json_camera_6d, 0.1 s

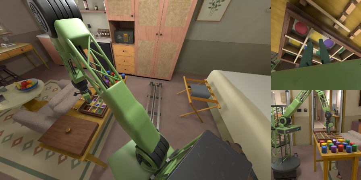R -438 113 878, 0 72 70, -52 -59 61, 20. Base. Camera 754, 0 -72 -70
{"arm": {"position": [-0.438, 0.113, 0.878], "rotation": [-0.854, 0.363, -0.373, -0.521, -0.593, 0.615], "gripper": 0.020}, "base": [0.000, 0.000, 0.000]}

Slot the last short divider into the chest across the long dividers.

{"arm": {"position": [-0.450, 0.107, 0.884], "rotation": [-0.762, 0.456, -0.460, -0.648, -0.533, 0.544], "gripper": 0.020}, "base": [0.000, 0.000, 0.000]}
